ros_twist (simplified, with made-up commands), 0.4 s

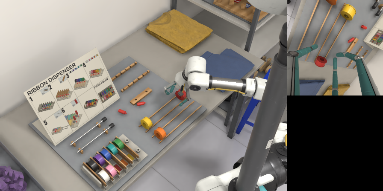R 701 -145 123, 40 17 -90, 84 34 43, 51, tips 0 -74 200, 9 5 199, -9 5 200. Base. Camera -334 449 1449, 61 -26 -75, -40 -92 0

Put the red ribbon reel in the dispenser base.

twist: {linear: {x: 0.083, y: -0.143, z: -0.055}, angular: {x: -0.01, y: 0.02, z: 0.00}}
gripper: {position: 0.051}
thumb: {thumb_x: 0.000, thumb_y: 0.000, thumb_z: 0.000}
index: {index_x: 0.000, index_y: 0.000, index_z: 0.000}
middle: {middle_x: 0.000, middle_y: 0.000, middle_z: 0.000}
cmd_vel: {linear: {x: 0.000, y: 0.000}, angular: {z: 0.000}}
